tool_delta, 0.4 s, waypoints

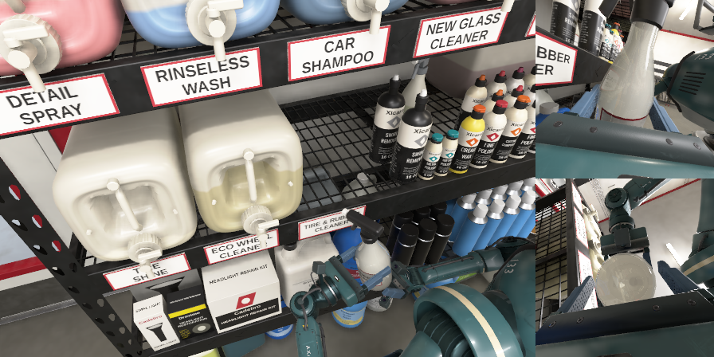R 222 776 497, -71 -65 -29, 42 -4 -91, 110. L 214 704 493, 86 -26 45, 45 -4 -89, 78. Camera 1552, -4 65 76, 100 7 0

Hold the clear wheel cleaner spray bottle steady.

R502500503500500500500 L500500500500500500490
